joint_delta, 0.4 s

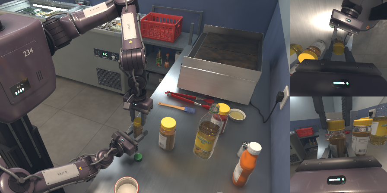R joints 52 11 -116 74 39 8 -117, 444 216 984, 33 94 0, 94 -33 -1, 41. L joints 116 43 -126 114 -66 9 62, 439 201 1057, 0 -1 -100, -100 8 0, 38. Torso joints 863. Camera 725 -379 1693, -32 72 -62, 91 41 1

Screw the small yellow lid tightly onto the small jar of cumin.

R503501499504498497498490 L501496491499508497003494
